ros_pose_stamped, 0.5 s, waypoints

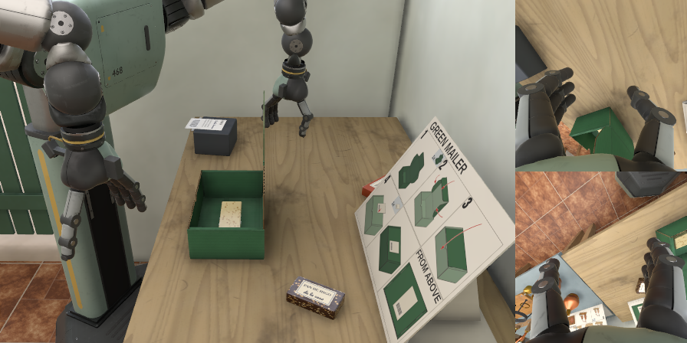R 383 -416 1002, 0 0 -100, 0 100 0, 126, tips 0 -75 145, 23 74 147, 0 74 147, -23 74 147. L 439 235 919, -10 2 -99, 98 -16 -10, 81, tips 0 50 145, 23 -49 147, 0 -49 147, -23 -49 147. Base. Camera 890 -877 1465, -38 78 -50, 90 43 0
right_pose: {position: {x: 0.3835, y: -0.4161, z: 1.0020}, orientation: {x: 0.000, y: -1.000, z: -0.001, w: 0.001}}
right_gripper: {position: 0.1261}
right_thumb: {thumb_x: 0.0000, thumb_y: -0.0753, thumb_z: 0.1451}
right_index: {index_x: 0.0230, index_y: 0.0736, index_z: 0.1467}
right_middle: {middle_x: 0.0000, middle_y: 0.0736, middle_z: 0.1467}
right_ring: {ring_x: -0.0230, ring_y: 0.0736, ring_z: 0.1467}
left_pose: {position: {x: 0.4394, y: 0.2354, z: 0.9193}, orientation: {x: -0.760, y: -0.648, z: 0.030, w: 0.041}}
left_gripper: {position: 0.0812}
left_thumb: {thumb_x: 0.0000, thumb_y: 0.0502, thumb_z: 0.1454}
left_index: {index_x: 0.0230, index_y: -0.0487, index_z: 0.1469}
left_middle: {middle_x: 0.0000, middle_y: -0.0487, middle_z: 0.1471}
left_ring: {ring_x: -0.0230, ring_y: -0.0487, ring_z: 0.1471}
base: {forward: 0.0000, left: 0.0000, turn_left: 0.000}

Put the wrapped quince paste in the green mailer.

right_pose: {position: {x: 0.3833, y: -0.4165, z: 1.0021}, orientation: {x: 0.000, y: -1.000, z: 0.000, w: 0.001}}
left_pose: {position: {x: 0.6370, y: 0.2355, z: 0.8967}, orientation: {x: -0.817, y: -0.577, z: 0.009, w: 0.002}}
left_gripper: {position: 0.0823}
left_thumb: {thumb_x: 0.0000, thumb_y: 0.0514, thumb_z: 0.1453}
left_index: {index_x: 0.0230, index_y: -0.0490, index_z: 0.1469}
left_middle: {middle_x: 0.0000, middle_y: -0.0491, middle_z: 0.1470}
left_ring: {ring_x: -0.0230, ring_y: -0.0491, ring_z: 0.1470}
base: {forward: -0.0002, left: 0.0000, turn_left: 0.000}
